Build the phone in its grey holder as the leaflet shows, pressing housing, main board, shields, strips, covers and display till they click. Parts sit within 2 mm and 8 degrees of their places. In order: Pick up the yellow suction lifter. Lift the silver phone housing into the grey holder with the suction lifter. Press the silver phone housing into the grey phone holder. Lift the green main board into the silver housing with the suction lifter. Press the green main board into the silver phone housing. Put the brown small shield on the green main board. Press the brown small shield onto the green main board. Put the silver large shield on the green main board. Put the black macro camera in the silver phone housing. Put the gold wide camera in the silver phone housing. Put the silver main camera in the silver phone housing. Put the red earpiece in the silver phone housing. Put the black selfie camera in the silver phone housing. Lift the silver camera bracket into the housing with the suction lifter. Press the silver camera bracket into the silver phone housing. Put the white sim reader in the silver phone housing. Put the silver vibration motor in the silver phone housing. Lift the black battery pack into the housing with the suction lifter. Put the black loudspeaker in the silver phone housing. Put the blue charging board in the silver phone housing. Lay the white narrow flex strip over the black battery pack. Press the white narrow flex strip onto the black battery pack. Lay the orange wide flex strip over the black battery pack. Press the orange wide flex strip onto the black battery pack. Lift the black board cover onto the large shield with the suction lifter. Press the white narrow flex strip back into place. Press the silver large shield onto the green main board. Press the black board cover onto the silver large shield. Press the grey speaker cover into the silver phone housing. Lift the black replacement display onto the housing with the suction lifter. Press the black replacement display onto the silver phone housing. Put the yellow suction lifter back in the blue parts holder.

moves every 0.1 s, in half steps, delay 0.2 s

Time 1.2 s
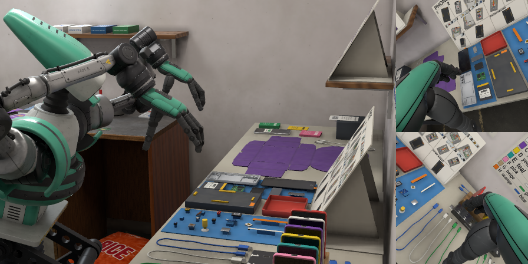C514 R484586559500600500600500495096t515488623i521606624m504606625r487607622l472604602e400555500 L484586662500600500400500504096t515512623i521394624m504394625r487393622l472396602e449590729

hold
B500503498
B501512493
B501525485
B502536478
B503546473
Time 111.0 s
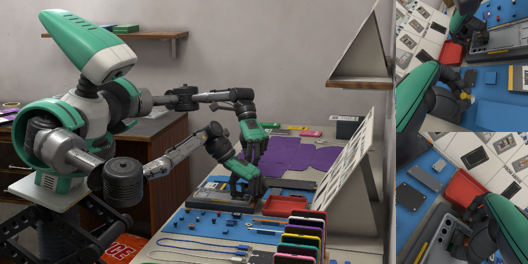C514 R532648630502600500596498471014t517526606i517568608m507544574r491540566l478539560e453612572 L537634674500600500469500595004t515464625i525445626m506444625r490457556l478459551e486601766

R491466492499488498500t500503500
R485478486500478500500
R483492480500468500500e469492464
R480500477500464500500t500500499i500496498m500500499r499500499
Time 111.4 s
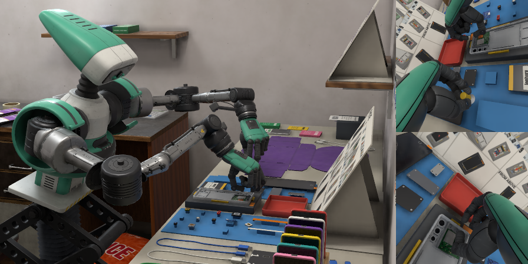C514 R531643629502600500597498477006t518531607i518562608m507543574r491540566l478539560e452610570 L537634674500600500469500595004t515464625i525445626m506444625r490457556l478459551e486601766

R479500475500464500500t500500499i500499500m499500500r499500500
R478498476501464502500t500501499i500498499m500500499r500500499
R478500478501462502500t500500501i500502501m500500501r500500501
R480500477500462500500t500500501i500501500
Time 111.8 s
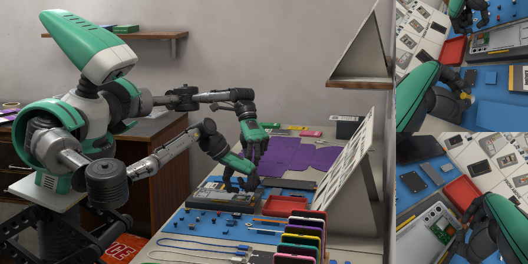C514 R527642624502600500600498503005t518532606i518560608m506543574r490540566l478539560e445609562 L537634674500600500469500595004t515464625i525445626m506444625r490457556l478459551e486601766

R480500477500464500500
R479500475500464500500
R479498475500464500500
R480498477500464500500r500500499
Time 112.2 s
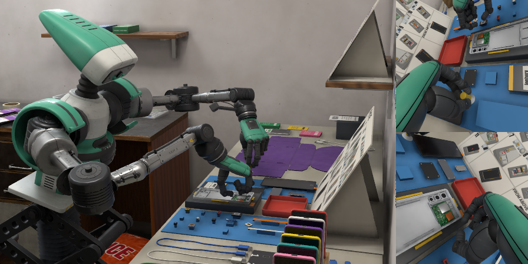C514 R522642618502600500594498534005t518532607i518561608m506543575r490540567l478539560e435610555 L537634674500600500469500595004t515464625i525445626m506444625r490457556l478459551e486601766

R480500477501464502500e476492485
R480500477501464502500
R480500477500464500500
R480500477500462500500
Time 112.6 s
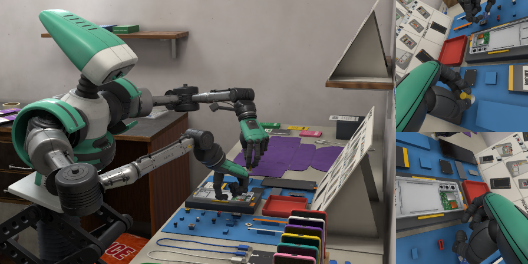C514 R518642614501600500583499556005t518532607i518561608m506543575r490540566l478539559e431609552 L537634674500600500469500595004t515464625i525445626m506444625r490457556l478459551e486601766

R478500478498462501500
R479498475498464501500
R480500477500464500500
R480500477501464502500
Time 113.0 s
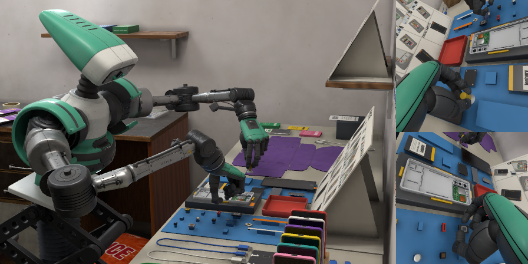C514 R514642609501600500565499576005t518532607i518561608m506543575r490540566l478539559e427609550 L537634674500600500469500595004t515464625i525445626m506444625r490457556l478459551e486601766

R480500477499462503500
R480504477498464501500
R483510478500468500500
R489526487500480500500
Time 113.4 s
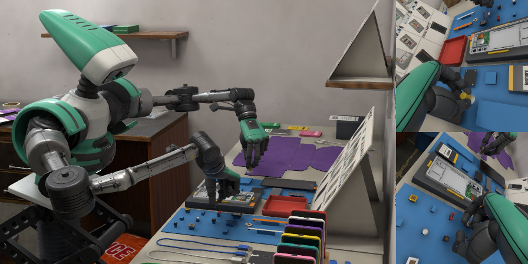C514 R510643603501600500541500591005t518532607i518561608m506543575r490540566l478539559e427610550 L537634674500600500469500595004t515464625i525445626m506444625r490457556l478459551e486601766

R494538496500490500500e498506501
R497530499
hold
hold
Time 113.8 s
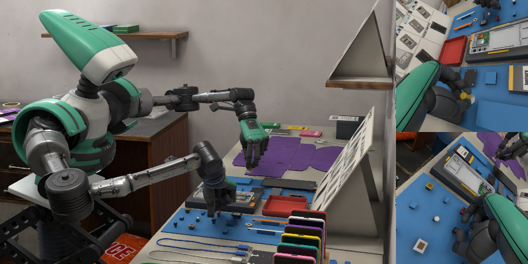C514 R508649601501600500528500596005t518532607i518561608m506543575r490540566l478539559e426612550 L537634674500600500469500595004t515464625i525445626m506444625r490457556l478459551e486601766

hold
hold
R500506500
R498512501
R498514501
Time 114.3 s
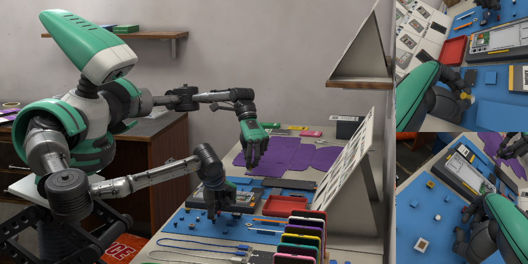C514 R508649601501600500529500596005t518532607i518561608m506543575r490540566l478539559e426612550 L537634674500600500469500595004t515464625i525445626m506444625r490457556l478459551e486601766

R500510500
R500506500
hold
hold
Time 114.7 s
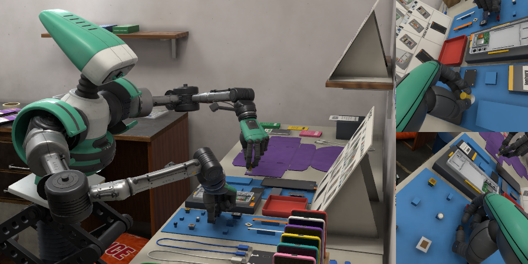C514 R508652601501600500529500596005t518532607i518561608m506543575r490540566l478539559e425613550 L537634674500600500469500595004t515464625i525445626m506444625r490457556l478459551e486601766

hold
Rt500505500i500495500
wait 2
Ri501495500
Rt500497499i500499499m500500499
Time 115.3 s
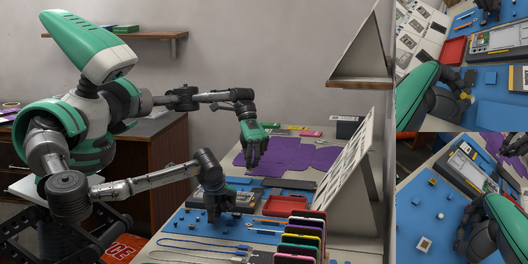C514 R508652601501600500529500596000t518535607i518558608m506543575r490540566l478539559e425613550 L537634674500600500469500595004t515464625i525445626m506444625r490457556l478459551e486601766

Rt500500498i500497498m500500498r500501499l501500499
R500500500t500502498i500497498m500500497r500500497l501500497
Ri501496499m500500497
Rm500500497r500500497l501500497
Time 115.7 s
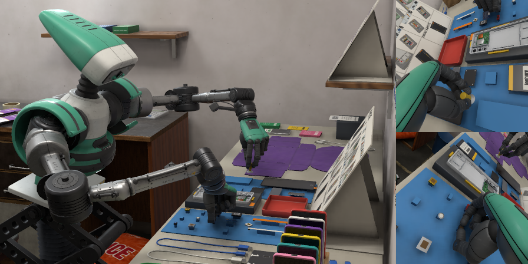C514 R508652601501600500529500596000t518534606i519556607m506543574r490540566l479539559e425613550 L537634674500600500469500595004t515464625i525445626m506444625r490457556l478459551e486601766

Rt501504498m500500497r500500497l501500497
Rm500500497
Ri500496498m500500497r500500497l500501498
hold
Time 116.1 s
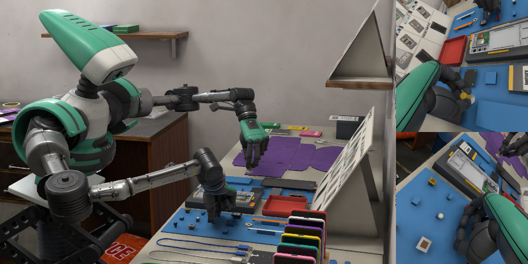C514 R508652601501600500529500596000t518535606i519555608m507543570r490540562l479539556e425613550 L537634674500600500469500595004t515464625i525445626m506444625r490457556l478459551e486601766

R500490500m500500497r500501498l500501499
R498476501
R499462503m500501498l500501499
R501454504r500501499
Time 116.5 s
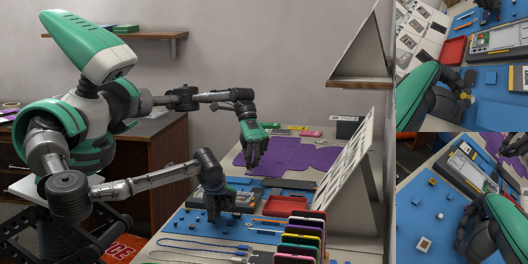C514 R508651601501600500529500596000t518535606i519555608m507544567r490540559l479540554e426612550 L537634674500600500469500595004t515464625i525445626m506444625r490457556l478459551e486601766

R512458524501502502500
R525474553503502501500
R537490576504502499500r499501499
R543496587504504499500e555500533
